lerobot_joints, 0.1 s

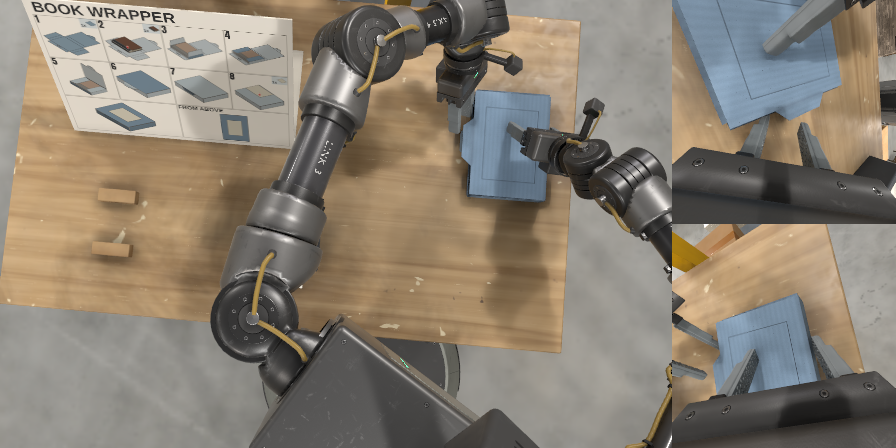R joints 81 2 -107 73 -40 -10 -51, 604 84 39, 27 44 -86, 52 -82 -25, 75. L joints 85 21 -119 58 -65 48 -134, 543 206 40, -41 -42 -81, -89 -2 45, 40. Torso joints 804. Base. Camera 169 208 1270, 6 5 -100, 60 -80 0
{"right_j1.pos": 81.2, "right_j2.pos": 2.1, "right_j3.pos": -107.0, "right_j4.pos": 72.8, "right_j5.pos": -40.4, "right_j6.pos": -9.8, "right_j7.pos": -51.1, "right_grip.pos": 68, "left_j1.pos": 85.4, "left_j2.pos": 21.3, "left_j3.pos": -118.6, "left_j4.pos": 57.5, "left_j5.pos": -64.6, "left_j6.pos": 47.8, "left_j7.pos": -134.2, "left_grip.pos": 36, "t1.pos": 804.2, "forward.pos": 0.0, "left.pos": 0.0, "turn_left.pos": 0.0}

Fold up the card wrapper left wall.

{"right_j1.pos": 81.1, "right_j2.pos": 2.1, "right_j3.pos": -107.0, "right_j4.pos": 72.6, "right_j5.pos": -40.1, "right_j6.pos": -9.5, "right_j7.pos": -51.3, "right_grip.pos": 67, "left_j1.pos": 85.3, "left_j2.pos": 20.8, "left_j3.pos": -118.9, "left_j4.pos": 56.9, "left_j5.pos": -64.5, "left_j6.pos": 48.1, "left_j7.pos": -134.2, "left_grip.pos": 37, "t1.pos": 804.1, "forward.pos": 0.0, "left.pos": 0.0, "turn_left.pos": 0.0}
